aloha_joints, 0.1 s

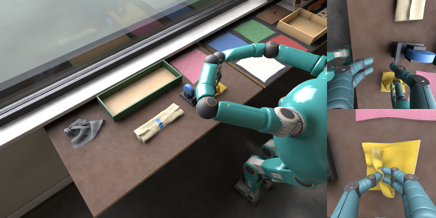R joints 115 18 -78 56 -90 85 -30, 569 82 36, 0 1 -100, 5 -100 -1, 0, tips 0 -7 143, 12 9 145, -12 9 145. L joints 116 77 -80 107 -78 86 56, 500 228 139, -1 -1 -100, 100 0 -1, 37, tips 0 27 145, 12 -26 146, -12 -26 146. Torso joints 375. Base. Camera -14 943 1119, 48 -37 -80, -63 -77 -2
[2.031, 1.342, -1.400, 1.870, -1.356, 1.509, 0.976, 0.29, 0.000, 0.027, 0.145, 0.012, -0.026, 0.146, -0.012, -0.026, 0.146, 2.005, 0.314, -1.368, 0.976, -1.578, 1.481, -0.530, 0.00, 0.000, -0.007, 0.143, 0.012, 0.009, 0.145, -0.012, 0.009, 0.145, 0.375, 0.000, 0.000, 0.000]

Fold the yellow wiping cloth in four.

[2.031, 1.342, -1.399, 1.870, -1.355, 1.509, 0.976, 0.29, 0.000, 0.028, 0.145, 0.012, -0.026, 0.146, -0.012, -0.026, 0.146, 2.006, 0.308, -1.368, 0.968, -1.578, 1.481, -0.532, 0.00, 0.000, 0.008, 0.135, 0.012, -0.004, 0.139, -0.012, -0.005, 0.139, 0.375, 0.000, 0.000, 0.000]
